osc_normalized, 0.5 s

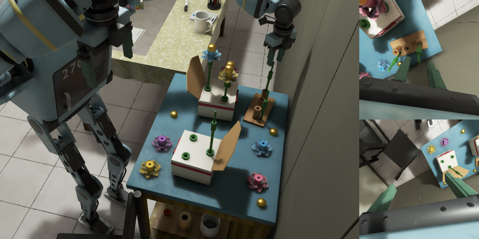R 395 -174 559, 0 0 -100, 0 100 0, 110. L 585 481 227, 1 -1 -100, 42 91 -1, 38. Base. Camera 842 -602 1055, -35 57 -74, 84 54 1

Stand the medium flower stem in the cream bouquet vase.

[0.000, 0.000, 0.000, 0.000, 0.000, 0.000, -1.00, 0.002, -0.004, -0.392, 0.000, 0.000, 0.000, 0.30, 0.000, 0.000, 0.000]
